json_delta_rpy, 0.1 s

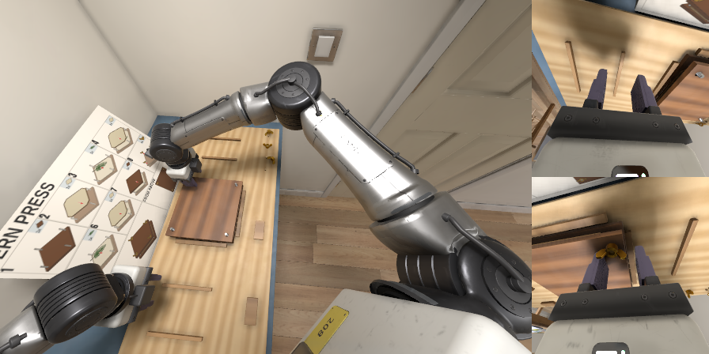R 585 -40 82, 0 0 -100, 70 -71 0, 44. L 362 192 113, 0 0 -100, 71 -71 0, 40. Base. Camera 209 -43 604, 36 -31 -88, -65 -76 0

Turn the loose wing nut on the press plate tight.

{"right": {"position": {"x": 11.0, "y": 8.7, "z": -0.4}}}
